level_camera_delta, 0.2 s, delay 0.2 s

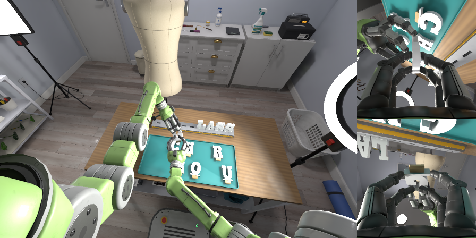R -4 709 402, 5 13 99, -98 17 3, 53, tips 19 -33 147, 18 36 147, -18 12 143, -18 -12 142. L -8 677 447, 50 75 -44, 5 48 88, 9, tips 18 11 146, 18 -14 146, -18 -14 146, -18 11 145. Base. Camera 837, 0 79 61, 100 0 0

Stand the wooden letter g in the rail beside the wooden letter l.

R503500498497500501516t500490500i500510500m500524503r500475504 L501500510504501501491t500467479i500545467m500545468r500459470 B500500500
